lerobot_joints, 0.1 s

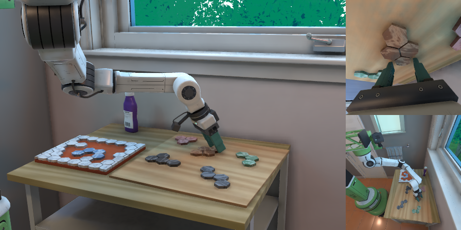R joints -25 61 95 90 -55 -59 -14, 790 -299 30, 25 -38 -89, 83 56 0, 52. Torso joints 373. Base. Camera -498 -452 496, 94 22 -27, 22 -98 -2
{"j1.pos": -24.6, "j2.pos": 61.2, "j3.pos": 94.7, "j4.pos": 90.4, "j5.pos": -54.9, "j6.pos": -59.3, "j7.pos": -13.8, "grip.pos": 55, "t1.pos": 373.2, "forward.pos": 0.0, "left.pos": 0.0, "turn_left.pos": 0.0}

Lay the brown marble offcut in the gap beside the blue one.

{"j1.pos": -24.6, "j2.pos": 61.2, "j3.pos": 94.7, "j4.pos": 90.4, "j5.pos": -54.9, "j6.pos": -59.4, "j7.pos": -13.9, "grip.pos": 27, "t1.pos": 373.2, "forward.pos": 0.0, "left.pos": -0.1, "turn_left.pos": 0.0}
